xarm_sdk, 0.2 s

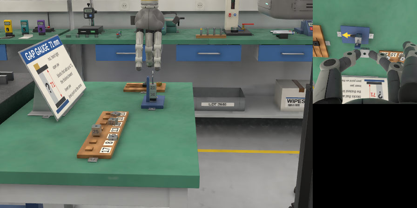R 529 -37 1025, 0 0 -100, 1 100 0, 18, tips 0 -22 175, 30 99 175, 0 19 178, -30 99 175. Base. Camera 441 1365 1298, 5 -95 -30, -100 -5 -1
arm.set_servo_cartesian([528.7, -36.5, 1024.8, 179.9, 0.3, 179.4])
arm.set_gripper_position(100)
arm.move_thumb(0.0, -22.2, 175.4)
arm.move_index(30.3, 99.2, 175.0)
arm.move_middle(0.0, 19.1, 177.6)
arm.move_ring(-30.3, 99.3, 174.9)
base.move(0.0, 0.0, 0.0)

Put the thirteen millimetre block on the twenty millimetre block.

arm.set_servo_cartesian([523.3, -58.4, 1017.7, 180.2, 0.1, 179.3])
arm.set_gripper_position(19)
arm.move_thumb(0.0, -8.3, 170.5)
arm.move_index(30.3, 99.0, 175.2)
arm.move_middle(0.0, -2.0, 169.0)
arm.move_ring(-30.3, 99.1, 175.0)
base.move(0.1, 0.0, 0.0)
